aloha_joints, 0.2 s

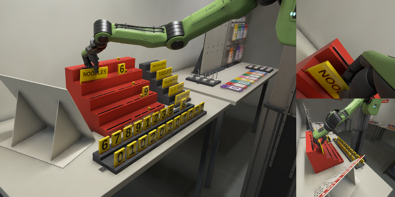R joints 24 49 63 -86 48, 423 -667 237, -33 -14 -93, 25 -97 6, 3, tips 13 37 124, 24 55 125, 7 55 125, -10 43 56. Torso joints 841. Base. Camera 881 291 526, -58 -73 -36, -79 61 7
[0.418, 0.855, 1.103, -1.502, 0.842, 0.03, 0.013, 0.037, 0.124, 0.024, 0.055, 0.125, 0.007, 0.055, 0.125, -0.010, 0.043, 0.056, 0.841, 0.000, 0.000, 0.000]

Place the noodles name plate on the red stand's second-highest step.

[0.414, 0.863, 1.132, -1.528, 0.840, 0.00, 0.016, 0.051, 0.119, 0.022, 0.048, 0.123, 0.006, 0.048, 0.122, -0.010, 0.043, 0.056, 0.841, 0.000, 0.000, 0.000]
